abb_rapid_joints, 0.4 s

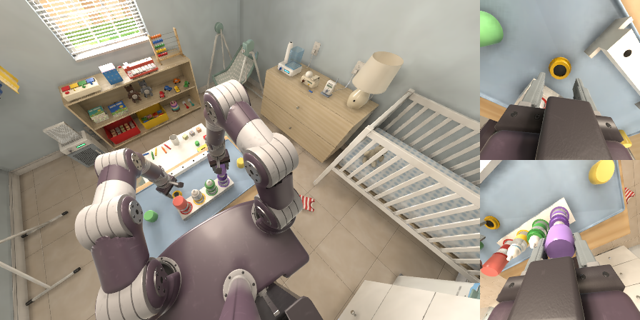R joints -7 24 38 100 0 18 19, 393 -150 219, 0 0 -100, -21 -98 0, 53. L joints -8 62 25 76 1 17 46, 471 126 78, 1 0 -100, 62 -78 1, 58. Torso joints 859. Base. Camera 0 -37 940, 46 -26 -85, -50 -87 0
T_ROB_R: MoveAbsJ [-6.9,24.3,37.8,100.5,0.0,17.6,19.0], vmax, fine, tool0;
T_ROB_R: g_MoveTo 53.2;
T_ROB_L: MoveAbsJ [-8.4,62.0,25.0,75.9,0.8,16.6,46.1], vmax, fine, tool0;
T_ROB_L: g_MoveTo 57.5;
Set_torso [858.8];
Set_base [0.0,0.0,0.0];

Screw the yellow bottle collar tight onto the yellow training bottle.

T_ROB_R: MoveAbsJ [-7.1,30.3,39.6,96.6,0.0,13.8,19.2], vmax, fine, tool0;
T_ROB_R: g_MoveTo 50.9;
T_ROB_L: MoveAbsJ [-8.2,69.2,24.3,70.2,0.8,15.9,45.9], vmax, fine, tool0;
Set_base [-0.2,0.1,0.0];
